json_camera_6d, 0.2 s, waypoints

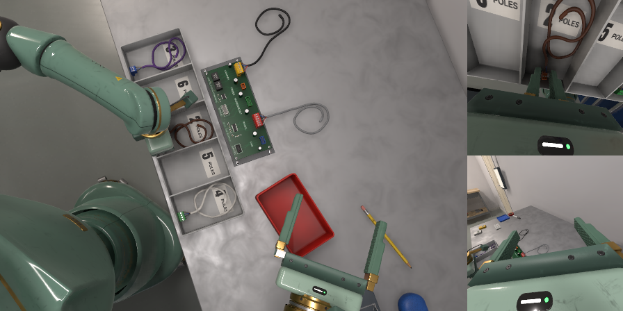R 150 87 544, 34 -91 25, 94 30 -16, 110. L -166 -45 849, -8 15 99, 33 94 -12, 18. Camera 870, 1 -11 -99
{"right": {"position": [0.150, 0.087, 0.544], "rotation": [-0.070, -0.286, -0.956, 0.939, 0.304, -0.160], "gripper": 0.110}, "left": {"position": [-0.166, -0.045, 0.849], "rotation": [0.939, -0.321, 0.125, 0.335, 0.935, -0.116], "gripper": 0.018}}

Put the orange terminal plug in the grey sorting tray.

{"right": {"position": [0.150, 0.087, 0.545], "rotation": [-0.071, -0.285, -0.956, 0.939, 0.304, -0.160], "gripper": 0.110}, "left": {"position": [-0.166, -0.045, 0.848], "rotation": [0.939, -0.321, 0.125, 0.335, 0.935, -0.116], "gripper": 0.022}}
